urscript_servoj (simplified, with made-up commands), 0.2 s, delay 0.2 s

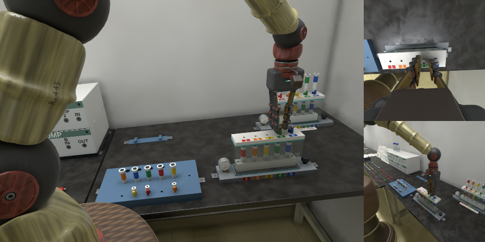R joints 69 33 24 68 1 55 -52, 287 -653 982, 1 0 -100, -30 -95 -1, 22. Torso joints 257. Base. Camera -278 -142 1352, 86 -28 -43, -35 -93 -9
servoj([1.2013, 0.5761, 0.4106, 1.1896, 0.0120, 0.9597, -0.9045])
rq_move(213)
set_torso([0.257])
set_base([0.000, 0.000, 0.0000])

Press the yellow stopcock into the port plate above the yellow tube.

servoj([1.1787, 0.4719, 0.4206, 1.2702, 0.0112, 0.9729, -0.8814])
set_base([0.000, 0.000, -0.0001])
